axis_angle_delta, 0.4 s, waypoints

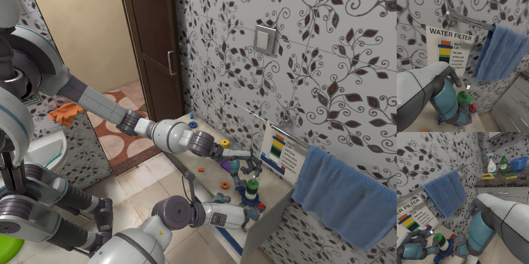R 659 -332 968, 55 53 -64, 70 -72 0, 29, tips 24 24 134, 24 92 136, 8 54 93. L 776 -206 884, 25 -65 -71, -94 -34 -3, 29, tips 24 -24 134, 25 -92 136, 9 -54 91. Base. Camera 454 -675 1616, 18 73 -66, 96 -26 -3

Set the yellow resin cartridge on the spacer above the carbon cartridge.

right position: 0.0 0.0 0.0; gripper: 2.9; thumb: 0.0 0.0 0.0; index: 0.0 -0.1 0.0; middle: 0.0 0.0 0.0
left position: -1.0 5.5 4.0; rotation: -0.10 0.00 0.99 5.0; gripper: 3.2; thumb: -0.1 0.2 0.3; index: -0.1 -0.3 0.3; middle: 0.0 -0.1 0.2
base: 0.0 0.0 0.0
